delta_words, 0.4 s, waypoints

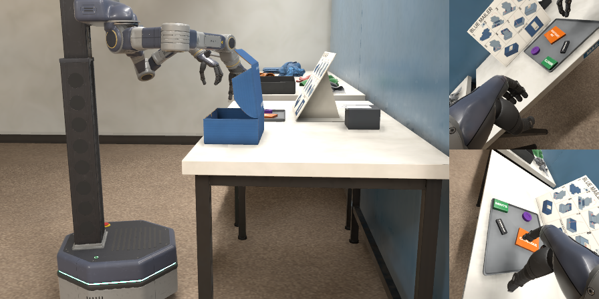R 52 208 1980, -1 100 0, 58 1 81, 94, tips 15 -8 124, 23 98 127, 6 103 126, -10 40 66, -22 39 59. L -71 181 2351, 0 100 0, -96 0 30, 41, tips 15 -19 124, 21 -75 126, 4 -75 125, -13 -76 122, -27 -77 109. Base. Camera 1090, 0 21 98, 100 1 0

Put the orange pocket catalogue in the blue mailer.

R right 84 down 11 away 49 ccw 8 close 11t500503502i500502499m500497500r500501500l501500500 L right 0 open 1t500500500i500500500m500500500l500500500 B500500500
